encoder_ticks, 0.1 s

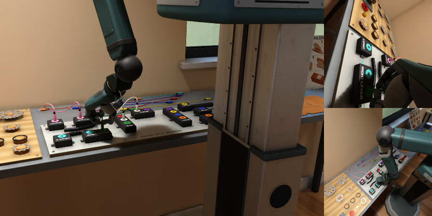R joints 61 82 122 -65 -31, 231 -316 54, -20 -28 -94, 80 -60 0, 0, tips 16 36 105, 19 55 106, 7 44 69. Torso joints 897. Base. Camera 401 660 426, -34 -89 -31, -94 35 2
2740,2976,3437,1308,1695,0,16,36,105,19,55,106,7,44,69,897,0,0,2048

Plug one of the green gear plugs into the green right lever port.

2743,2977,3435,1311,1693,0,19,46,102,21,45,103,7,43,69,896,0,0,2048
